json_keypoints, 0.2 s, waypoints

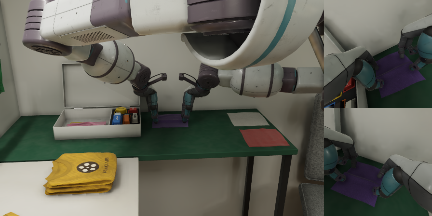R 735 -132 22, 9 26 -96, 90 -43 -3, 21, tips 21 30 153, 22 90 155, 9 54 92. L 786 -19 22, -13 -17 -98, -90 43 4, 24, tips 22 -28 154, 22 -91 156, 8 -54 93. Base. Camera -345 500 519, 84 -41 -35, -44 -90 -1
{"right": {"points": [725.0, -163.3, 136.9, 716.9, -123.3, 22.3, 753.9, -140.9, 20.8], "thumb": [21.4, 30.4, 153.2], "index": [21.9, 89.5, 155.0], "middle": [8.9, 54.1, 92.4]}, "left": {"points": [801.7, 1.1, 139.6, 766.5, -10.0, 23.3, 806.1, -28.9, 21.4], "thumb": [21.5, -28.3, 153.5], "index": [22.2, -91.0, 155.5], "middle": [8.1, -54.2, 92.8]}, "base": [0.0, 0.0, 0.000]}

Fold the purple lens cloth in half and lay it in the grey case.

{"right": {"points": [722.2, -161.7, 135.0, 716.2, -122.8, 20.3, 747.6, -137.8, 18.8], "thumb": [21.4, 34.3, 153.2], "index": [22.9, 83.7, 155.0], "middle": [8.9, 54.3, 92.9]}, "left": {"points": [798.1, 2.8, 137.5, 765.7, -9.5, 21.2, 798.3, -25.0, 19.4], "thumb": [21.5, -33.2, 153.4], "index": [22.7, -84.5, 155.0], "middle": [8.0, -54.3, 93.0]}, "base": [0.1, 0.0, 0.000]}
